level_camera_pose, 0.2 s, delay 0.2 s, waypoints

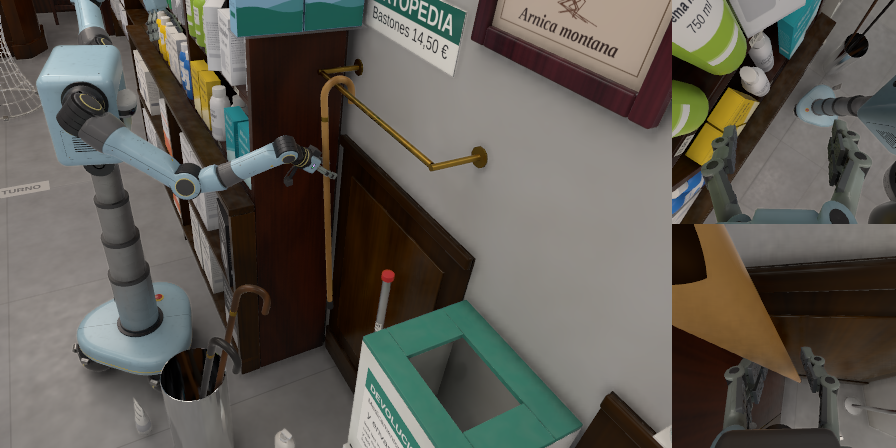R 37 917 1495, 60 61 52, 58 11 -81, 44. L -589 663 1981, 31 93 -19, -52 0 -85, 104. Camera 2070, 4 61 79, 100 -7 0
R509729624560561552558511419044 L353666745531593481448500415104

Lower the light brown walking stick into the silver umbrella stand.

R509729624560561552558511420004 L352666745
